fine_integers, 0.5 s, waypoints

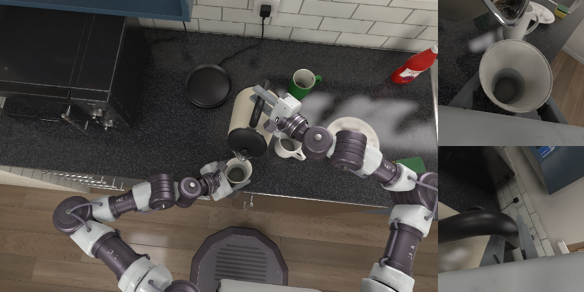R 635 88 284, 65 73 -20, 40 -11 91, 23. L 449 88 57, 46 -70 -55, -84 -55 0, 74. Camera 262 146 1045, 26 2 -97, 11 -99 0
63485,8803,28401,12079,19323,18341,2263,44940,8791,5750,21382,-11610,11463,7367

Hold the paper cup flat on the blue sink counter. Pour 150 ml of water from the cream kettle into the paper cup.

68159,6126,28238,14797,19411,18105,31,44880,8768,5798,21374,-11607,11468,7235
